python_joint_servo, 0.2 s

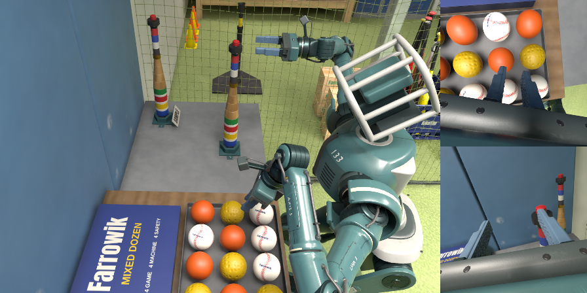R joints 152 73 -95 137 -117 68 69, 397 -230 508, 99 13 0, 13 -99 -1, 74. L joints 110 69 -65 132 104 -103 58, 345 249 295, 42 -6 -91, -13 -99 0, 24. Torso joints 199. Base. Camera 305 870 1030, 14 -74 -66, -98 -21 2
right.servo_j([2.648, 1.272, -1.665, 2.399, -2.046, 1.191, 1.202])
right.gripper.move(0.074)
left.servo_j([1.922, 1.203, -1.141, 2.308, 1.820, -1.802, 1.017])
left.gripper.move(0.024)
torso.move(0.199)
base.move(0.000, 0.000, 0.000)

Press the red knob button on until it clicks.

right.servo_j([2.649, 1.272, -1.663, 2.403, -2.045, 1.194, 1.204])
right.gripper.move(0.109)
left.servo_j([1.921, 1.204, -1.141, 2.310, 1.819, -1.801, 1.017])
